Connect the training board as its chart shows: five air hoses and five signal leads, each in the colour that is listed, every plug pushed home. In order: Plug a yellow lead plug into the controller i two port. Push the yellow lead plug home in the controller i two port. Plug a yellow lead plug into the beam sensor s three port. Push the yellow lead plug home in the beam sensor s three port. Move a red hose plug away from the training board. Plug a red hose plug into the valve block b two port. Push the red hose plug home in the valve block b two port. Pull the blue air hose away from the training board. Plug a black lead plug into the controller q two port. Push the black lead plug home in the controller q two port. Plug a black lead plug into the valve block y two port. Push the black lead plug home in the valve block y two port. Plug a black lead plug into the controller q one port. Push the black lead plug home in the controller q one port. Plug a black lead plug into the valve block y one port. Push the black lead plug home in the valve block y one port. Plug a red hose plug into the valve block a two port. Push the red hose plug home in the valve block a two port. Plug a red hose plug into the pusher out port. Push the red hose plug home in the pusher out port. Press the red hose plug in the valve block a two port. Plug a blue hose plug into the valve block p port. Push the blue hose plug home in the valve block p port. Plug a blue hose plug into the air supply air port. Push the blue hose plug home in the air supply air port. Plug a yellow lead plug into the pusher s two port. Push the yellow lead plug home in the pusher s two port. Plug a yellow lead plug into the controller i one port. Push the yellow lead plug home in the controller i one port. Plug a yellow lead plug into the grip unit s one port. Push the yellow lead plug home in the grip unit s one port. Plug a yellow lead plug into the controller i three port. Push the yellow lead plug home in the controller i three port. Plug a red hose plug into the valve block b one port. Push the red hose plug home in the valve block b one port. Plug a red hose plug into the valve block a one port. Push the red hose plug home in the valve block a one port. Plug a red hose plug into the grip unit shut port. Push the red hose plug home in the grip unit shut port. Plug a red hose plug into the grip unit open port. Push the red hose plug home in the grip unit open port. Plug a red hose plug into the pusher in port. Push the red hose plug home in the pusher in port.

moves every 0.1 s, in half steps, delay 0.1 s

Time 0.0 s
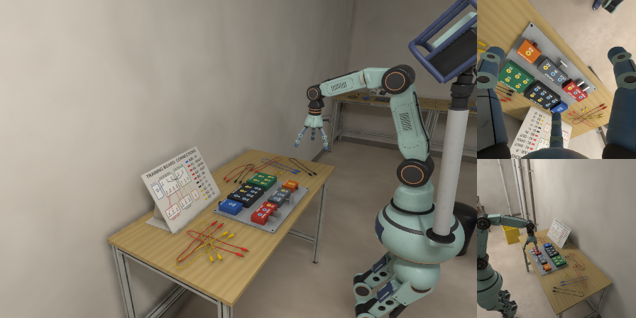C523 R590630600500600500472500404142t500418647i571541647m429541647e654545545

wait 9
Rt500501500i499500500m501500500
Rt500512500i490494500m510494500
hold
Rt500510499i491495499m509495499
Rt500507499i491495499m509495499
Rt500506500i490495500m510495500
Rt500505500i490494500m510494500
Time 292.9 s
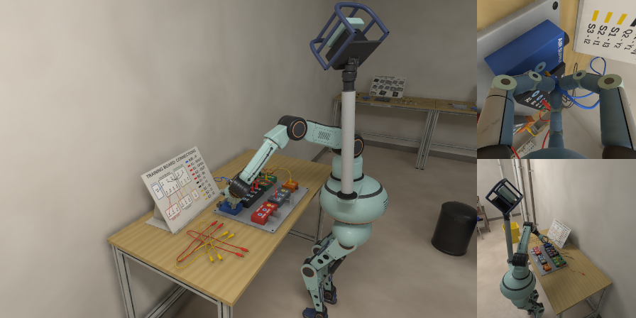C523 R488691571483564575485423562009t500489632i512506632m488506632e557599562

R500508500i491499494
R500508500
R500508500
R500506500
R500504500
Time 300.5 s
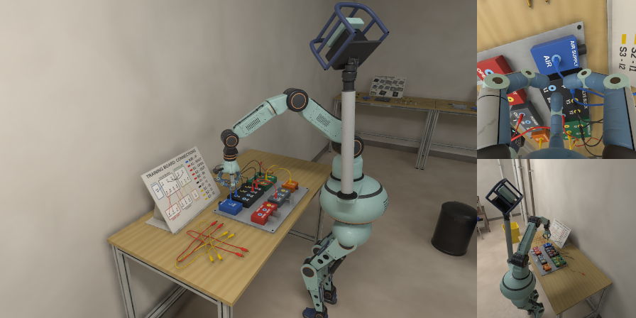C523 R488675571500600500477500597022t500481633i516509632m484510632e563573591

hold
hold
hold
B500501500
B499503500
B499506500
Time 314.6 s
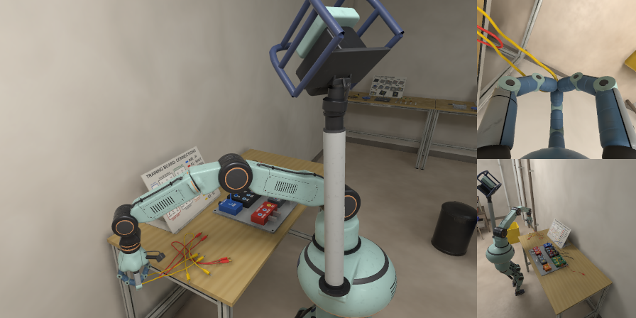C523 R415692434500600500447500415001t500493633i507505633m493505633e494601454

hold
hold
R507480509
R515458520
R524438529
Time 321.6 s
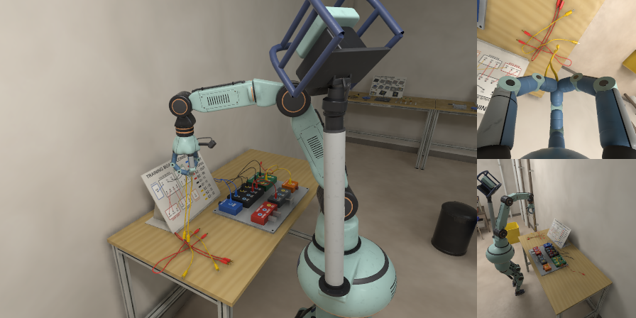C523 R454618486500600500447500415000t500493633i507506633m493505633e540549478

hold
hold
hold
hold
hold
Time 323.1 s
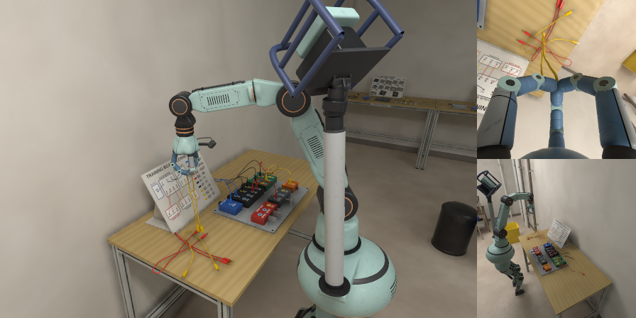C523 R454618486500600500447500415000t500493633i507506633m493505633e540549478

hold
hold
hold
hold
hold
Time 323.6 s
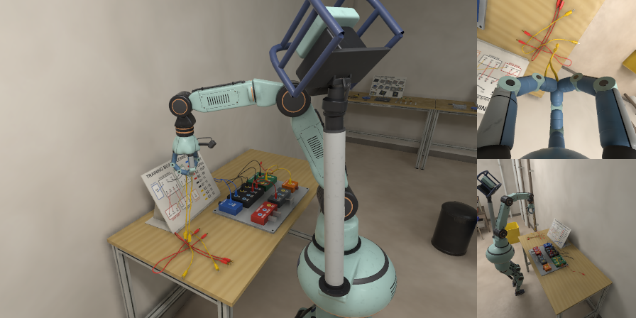C523 R454618486500600500447500415000t500493633i507506633m493505633e540549478

hold
hold
hold
hold
hold
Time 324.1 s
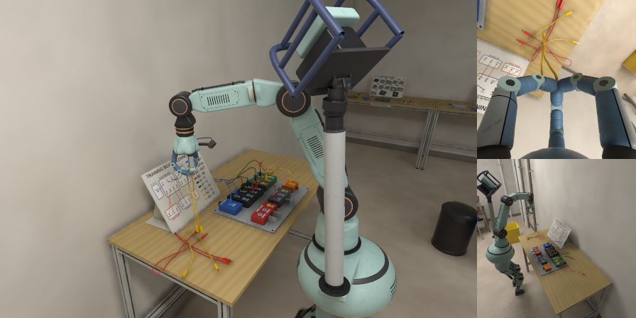C523 R454618486500600500447500415000t500493633i507506633m493505633e540549478

hold
hold
hold
hold
hold
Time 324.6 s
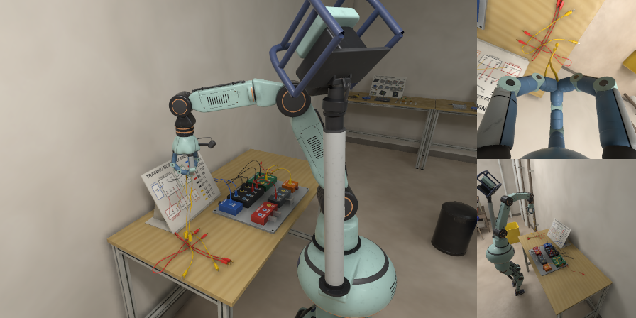C523 R454618486500600500447500415000t500493633i507506633m493505633e540549478

hold
hold
hold
hold
R518500513
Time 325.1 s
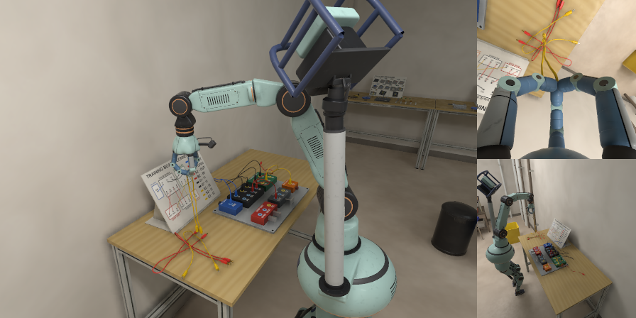C523 R454618486500600500447500415000t500493633i507506633m493505633e540549478

R539500527
R555498542
R566498551
R571500554
R571500554
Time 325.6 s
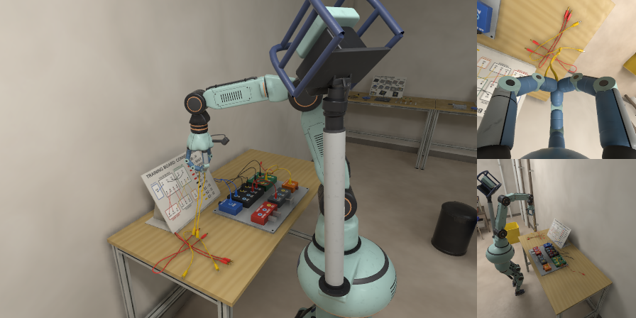C523 R468618498500600500447500415001t500493633i507506633m493505633e553544479

R570502552
R570504552
R571506554
R571508554
R572512552
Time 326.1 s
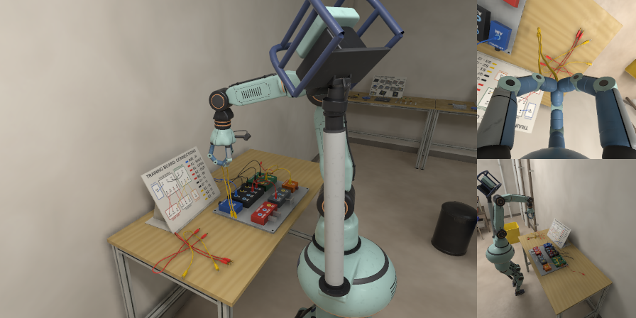C523 R488619512499600500447499415001t500493633i507506633m493505633e566541478

R572516550
R568522550
R564530547
R550550535
R534568521
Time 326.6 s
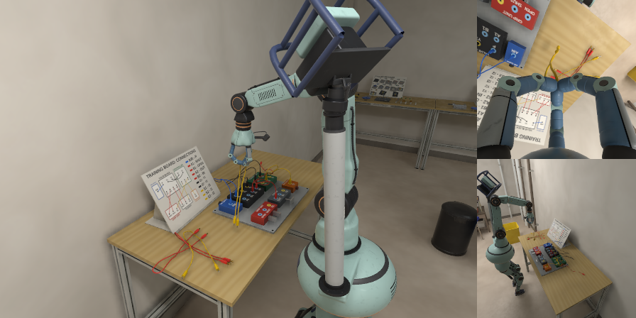C523 R505627524499600499447499415000t500493633i507506633m493505633e572540475

R508576499
R487578480
R474576466
R469572460
R465568457
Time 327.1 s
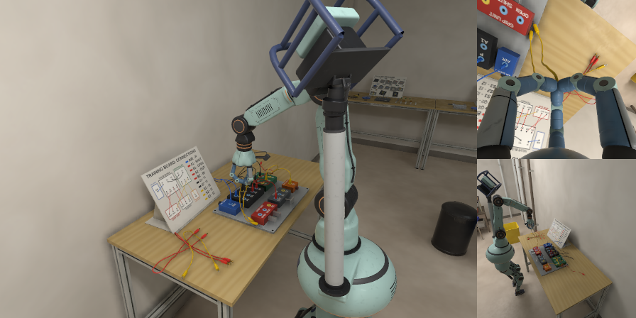C523 R502648519500600500447500415000t500493633i507506633m493505633e565541479

R464568455
R464564455
R464564453
R462562453
R460562450
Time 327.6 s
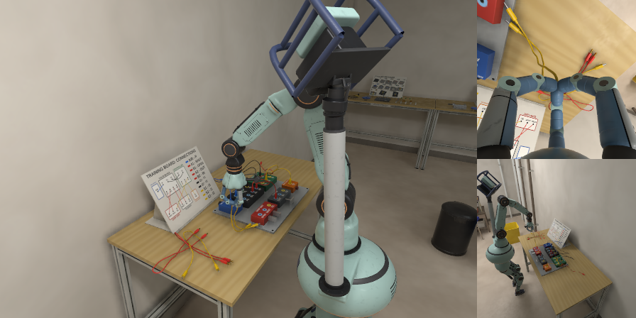C523 R492666506501600500447501415000t500493633i507506633m493505633e552545483

R460562450
R462560453
R460560450
R460560450
R461560448
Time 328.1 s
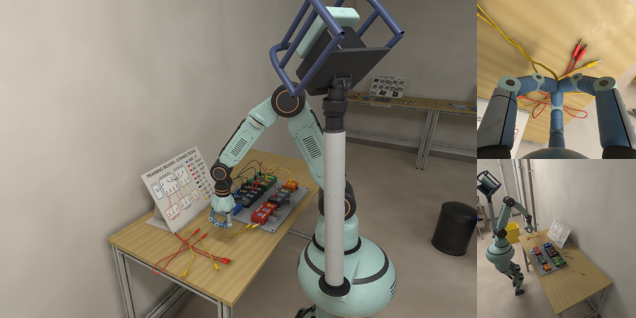C523 R481683493501600500447501415000t500493633i507506633m493505633e535553483

R459558448
R459556448
R461556448
R461558446
R459556446
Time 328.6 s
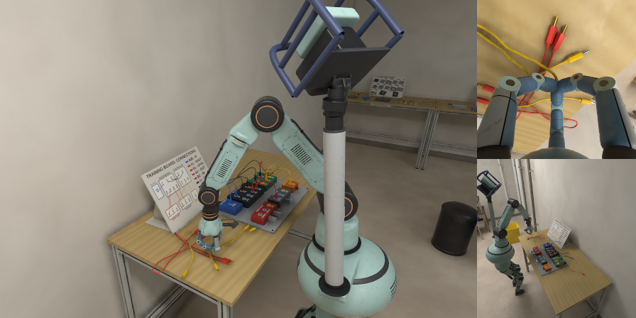C523 R470699478501600500447501415000t500493633i507506633m493505633e518564478

R457554446
R459550448
R471536460
R479522473
R479518473
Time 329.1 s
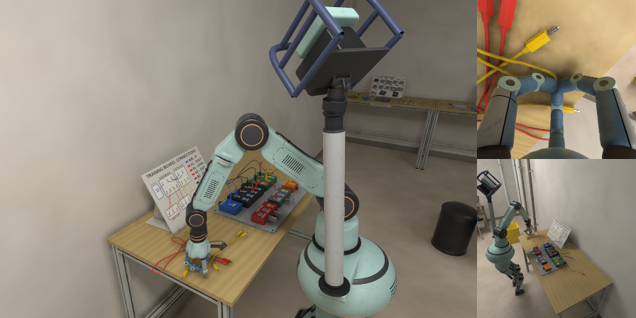C523 R461710467501600500447501415000t500493633i507506633m493505633e508574473

R478520469
R485514478
hold
hold
hold
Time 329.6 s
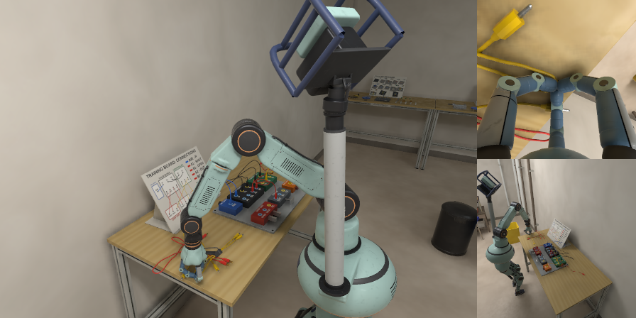C523 R457712462500600500447500415000t500493633i507506633m493504633e505578470

R494496503
R487490504500508500500
R490490503500546500500
R496496501500586500500
R500498502500606500500
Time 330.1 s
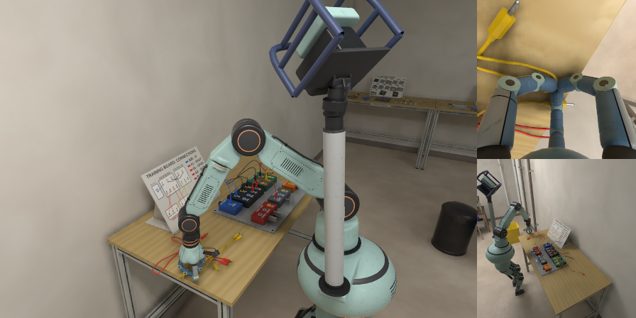C523 R456711462500600500429500430000t500493633i507506633m493504633e506577470

R500500502500610500500
R500500500500610500500
R500500500500610500500
R500500500500610500500
R498502500500602500500
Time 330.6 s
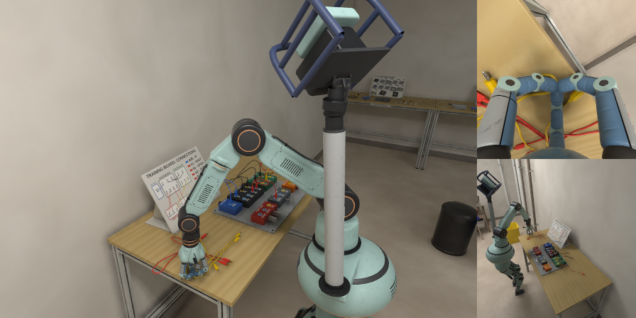C523 R456711463500600500406500534000t500493633i507505633m494505633e506577470

R494510501500564500500
R490516503500522500500
R492512503
R494506501
hold
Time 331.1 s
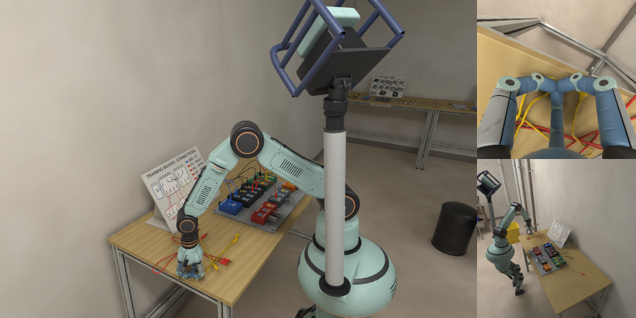C523 R454712463501600500419501559000t500493633i507505633m494505632e504579470

hold
hold
Rt500506495i492494493m508495493
Rt500498498i500499497m500499497
Rt500490501i507503500m492504500
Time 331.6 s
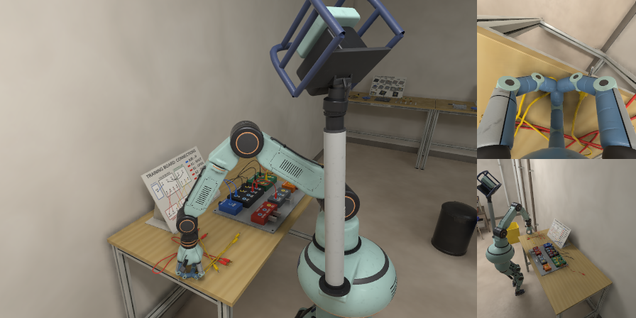C523 R454712463500600500419501559001t500491632i507505632m493504632e504579470

Rt500489501i509505501m490505501
Rt500489502i510506502m489505502
Rt500491501i508505501m491504501
Rt500493501i506503501m493504501
hold
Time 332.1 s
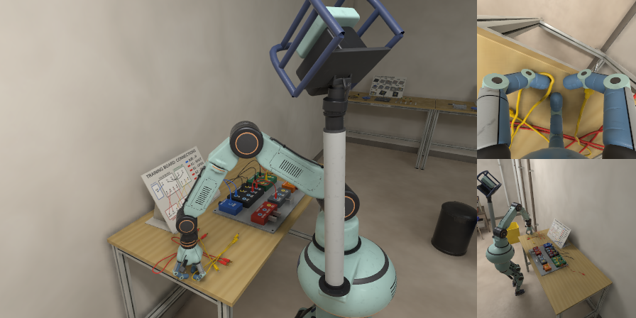C523 R454713463500600500420500559025t500479632i517510632m482510632e504580470

Rt500498502i504502502m496502502
Rt500503499i498499499m502499499
R500496500t500507498i493496497m508496497
R500484500t500510496i489494494m512494494
R500462500i491495495m509495495
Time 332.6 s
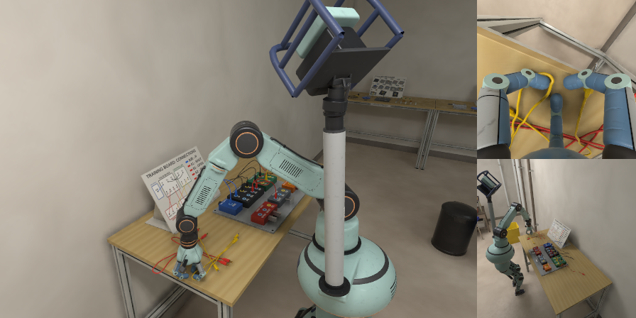C523 R454712463500600500419500559018t500483631i515508630m485509630e504579470

R500446500t500496503i504502504m496502504
R500440500
R500442500t500493504i508504505m492504505
R500458500t500498501i503502502m497502502
Ri501501500m499500500
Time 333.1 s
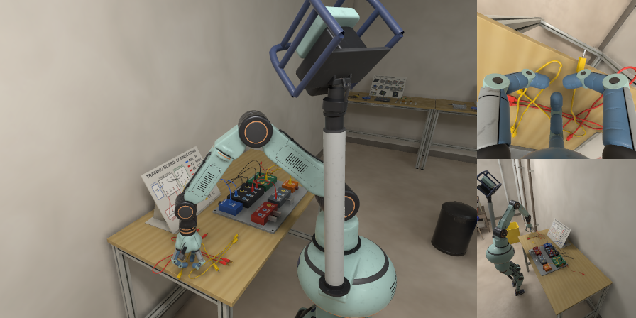C523 R454697463500600500419500559023t500480633i517510633m483510633e512570471

hold
hold
R505488507498486502500t500498500i502501500m499501500
R514478516497468506500t500487501i512507502m488507502
R528476532495458507500t500485503i513507503m487508503
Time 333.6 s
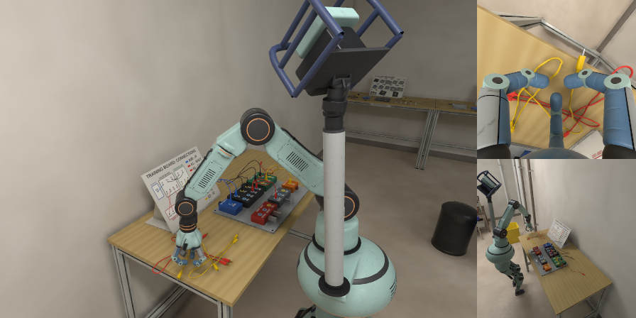C523 R455694465498600499413499549029t500477633i520512633m480511633e514567472

R540478550495452507500
R552482565497450508500
R559488572497452508500
R561492575497456508500
R559496574499458508500t500501499
